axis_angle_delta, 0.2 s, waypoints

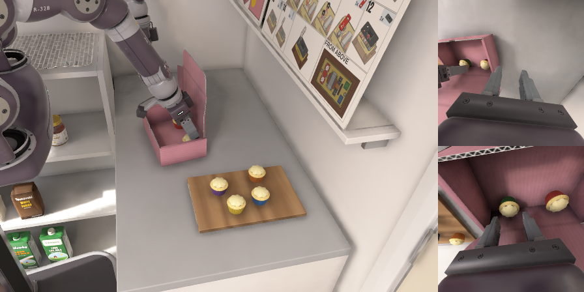R 501 -28 64, 42 2 -91, -5 100 0, 49. L 455 219 156, 10 -22 -97, 30 94 -17, 39. Base. Camera 223 -825 683, 33 71 -63, 92 -40 4

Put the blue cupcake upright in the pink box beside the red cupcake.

right position: -1.2 -0.8 4.1; rotation: -0.30 0.95 0.00 1.6
left position: -0.1 0.0 0.0; rotation: 0.15 -0.98 0.11 0.1
base: 0.0 0.0 0.0
